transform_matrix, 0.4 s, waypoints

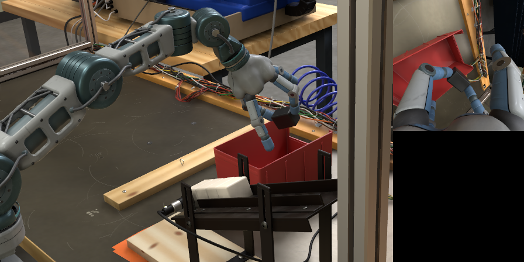R 157 821 190, 25 50 -83, 89 23 40, 44, tips 0 -31 157, 99 0 155, 0 32 157, -99 0 155. Camera 1082 -139 793, -71 55 -43, 65 76 -9
matrix: -0.391 0.886 0.248 0.157 0.836 0.230 0.498 0.821 0.384 0.402 -0.831 0.190; gripper: 0.044; thumb: 0.000 -0.031 0.157; index: 0.099 0.000 0.155; middle: 0.000 0.032 0.157; ring: -0.099 0.000 0.155

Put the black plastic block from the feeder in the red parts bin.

matrix: -0.388 0.890 0.240 0.160 0.861 0.256 0.440 0.819 0.330 0.378 -0.865 0.114; gripper: 0.030; thumb: 0.000 -0.017 0.151; index: 0.098 0.000 0.155; middle: 0.000 0.009 0.147; ring: -0.098 0.000 0.155
